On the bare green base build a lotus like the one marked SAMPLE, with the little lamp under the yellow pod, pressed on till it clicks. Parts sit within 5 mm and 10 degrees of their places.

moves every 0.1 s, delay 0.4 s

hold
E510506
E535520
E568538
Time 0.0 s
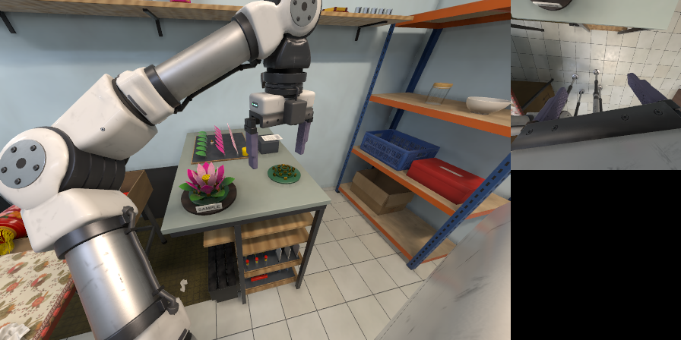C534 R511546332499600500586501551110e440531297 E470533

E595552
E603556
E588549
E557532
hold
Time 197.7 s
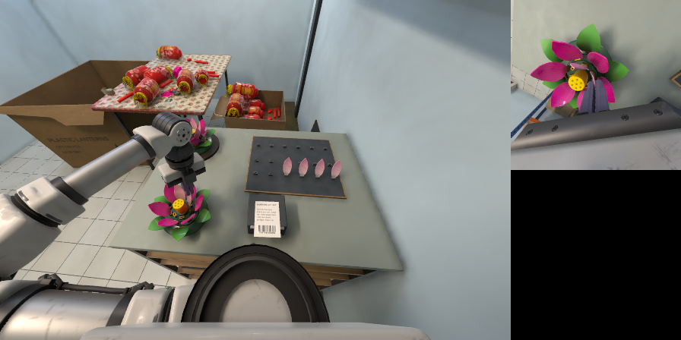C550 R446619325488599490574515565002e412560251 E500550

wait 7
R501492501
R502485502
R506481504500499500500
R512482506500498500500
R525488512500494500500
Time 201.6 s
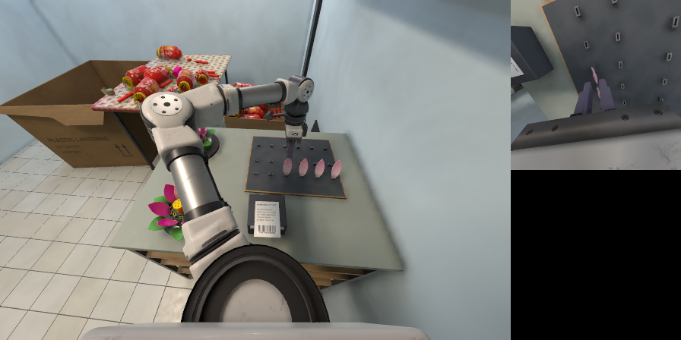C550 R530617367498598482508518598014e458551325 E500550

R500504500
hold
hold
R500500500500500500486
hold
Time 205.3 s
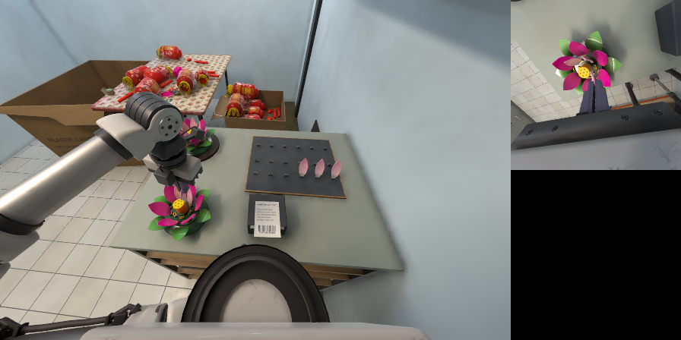C550 R449601316486599504595514472002e414557235 E500550

hold
hold
R499500500
hold
hold
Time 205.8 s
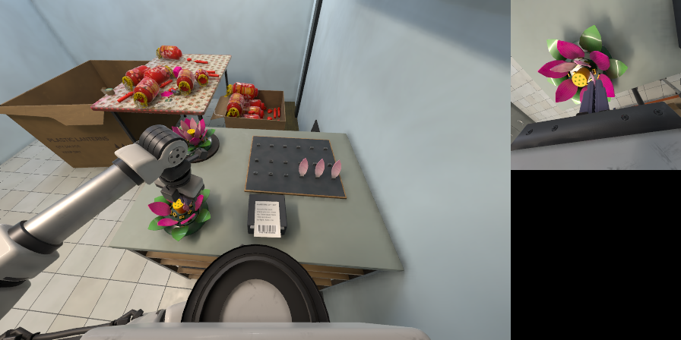C550 R448615315485599505594515468002e413563233 E500550

R500501500
R500502500
R500503500
R500503500
R500503500
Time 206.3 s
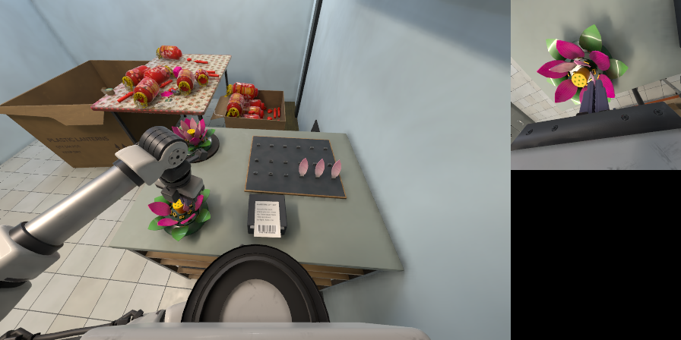C550 R448615315485599505594515469002e413564233 E500550

R500503500
R500500500
hold
hold
hold
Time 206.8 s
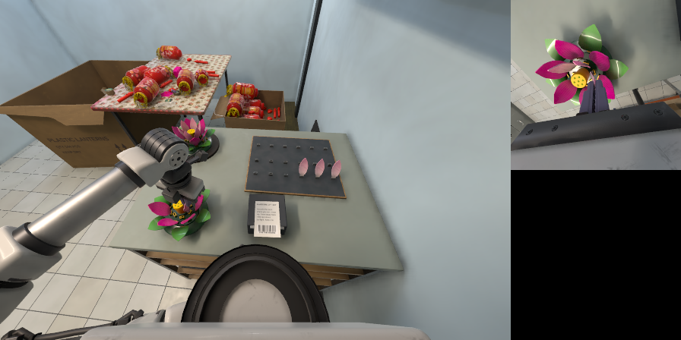C550 R448616315485599505594516469002e413564233 E500550

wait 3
R501499500
hold
R501499500500500499500
R501500500
R500501500
R500502500
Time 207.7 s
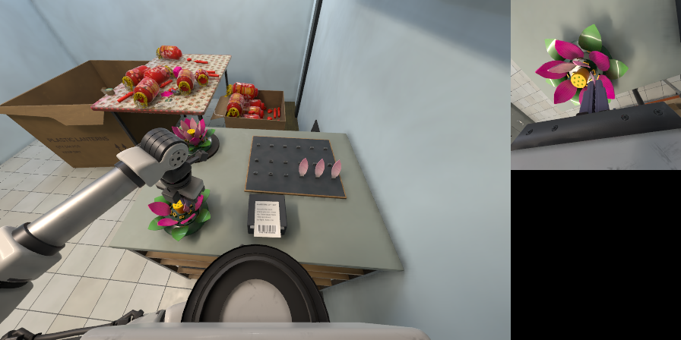C550 R448616315485599505594515469002e413564233 E500550

R500503500
R500504500
R500505500
R500505500
R500505500
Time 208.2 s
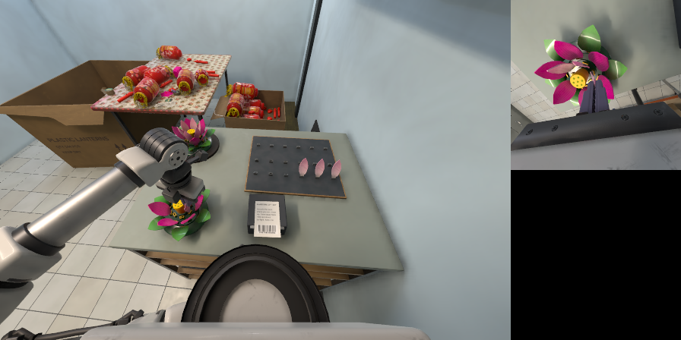C550 R448616314486599504594514469002e413564233 E500550

R500504500
hold
hold
hold
R500500500500500500512
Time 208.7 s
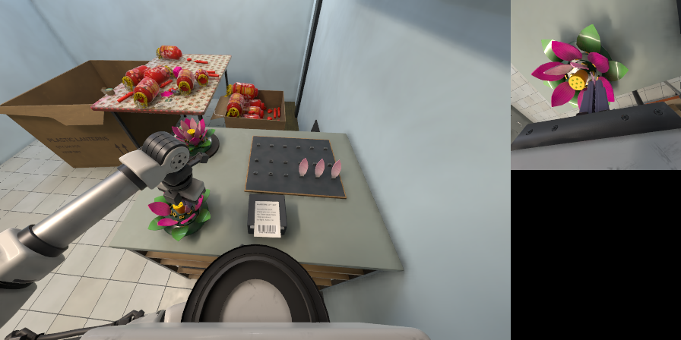C550 R448618315486599505594515469002e413565233 E500550

hold
hold
hold
hold
hold
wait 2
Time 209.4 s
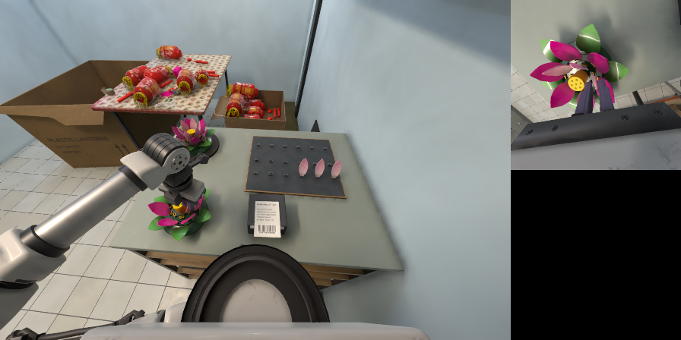C550 R448619315486599505594515469014e412566233 E500550

R501493500
R503485499
R506480500500497500500
R509481502500491499500
R516487507501479499500
R523495512502467498500
R531500516503456498500
R535501518504449497500
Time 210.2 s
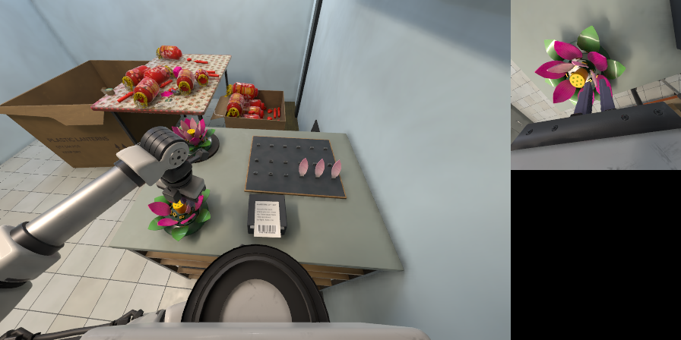C550 R449614314486599505594515470014e413563233 E500550

R537500519504446498500
R537500519504445498500
R537500519504445498500e510490547
R538500519503445499500e508503550
R538500520503445499500e511505550
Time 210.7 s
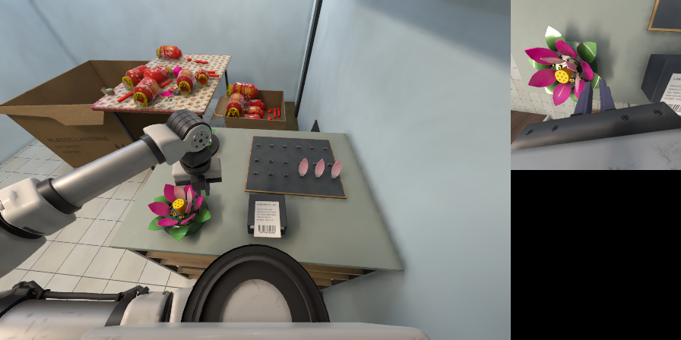C550 R460611320487599501597513521014e414552249 E500550

R537500520503445500500e514504548
R537499519503445501500e517500545
R537499519502445501500e519502544
R537500520502445502500e522500542
R537500520502445502500e523503540
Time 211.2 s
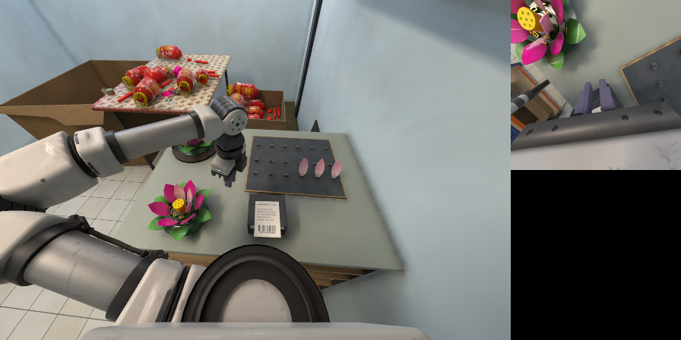C550 R481611331490599496529506596014e419547274 E500550

R537500520501445503500e525501538
R538499519501445503500e527499535
R538500519501445504500e528502534
R537500520501445505500e529499530
R537500520501445505500e530505530
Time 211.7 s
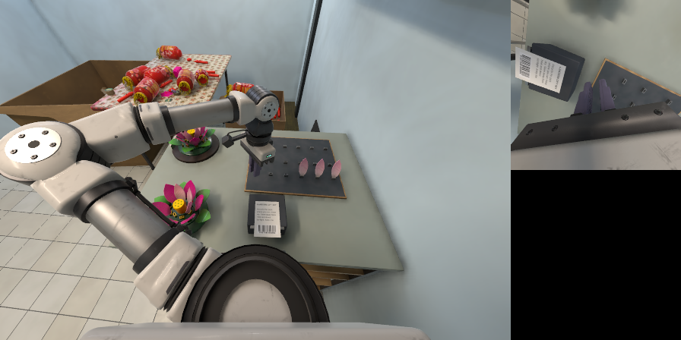C550 R498611340492599492445502583014e429548296 E500550

R537499520500445505500e531502527
R538500519500445506500e534496524
R537499520500445507500e535500524
R538499520499446507500e535503523
R537501519499447507500e535499519
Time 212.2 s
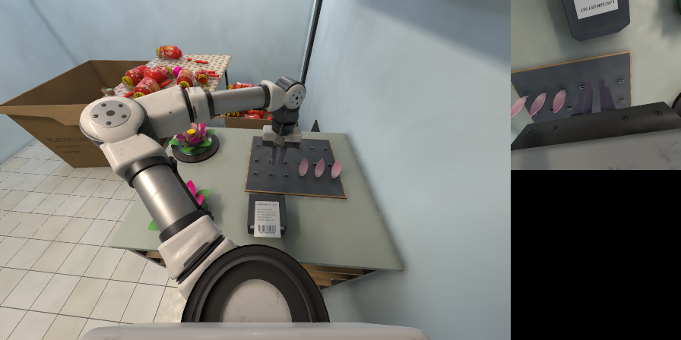C550 R519610352495599487401493492014e444548314 E500550

R533507516499452507500
R527513512499460506500
R517514507500474504500
R509512503500486502500
R503507500500494501500
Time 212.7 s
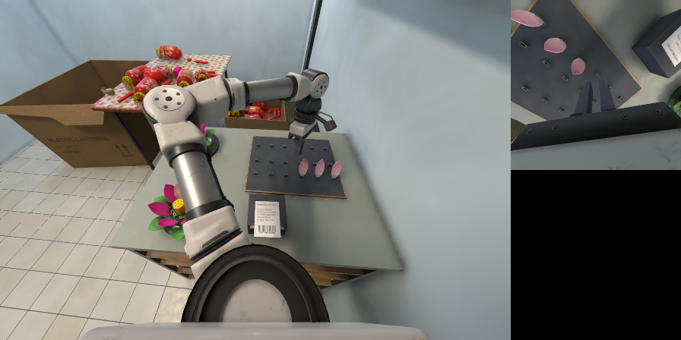C550 R538611362497598482451483414014e462548326 E500550

hold
hold
hold
R500504500
R500509500500501500500
